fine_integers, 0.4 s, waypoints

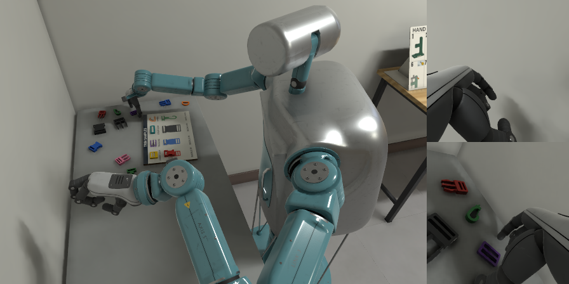R 647 -456 17, 0 0 -100, 57 -82 0, 45, tips 15 5 122, 15 86 123, 6 43 74. L 569 261 303, 57 0 -82, -82 0 -57, 23, tips 17 -20 106, 17 -73 107, 7 -43 74. Base. Camera 328 660 852, -2 -74 -67, -100 0 2
64736,-45626,1743,-29977,-9314,-5,4488,1544,496,12250,1526,8632,12284,603,4336,7413,56943,26086,30303,-18721,18723,-5872,2299,1661,-2037,10645,1652,-7324,10729,665,-4347,7382,0,0,0

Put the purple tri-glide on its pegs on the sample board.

64839,-45912,1243,-30001,-9323,-37,2505,1597,1820,10688,1622,7519,10747,601,4328,7414,56947,26091,30303,-18721,18723,-5874,2342,1701,-2063,10679,1646,-7329,10724,666,-4348,7393,-14,-1,-2
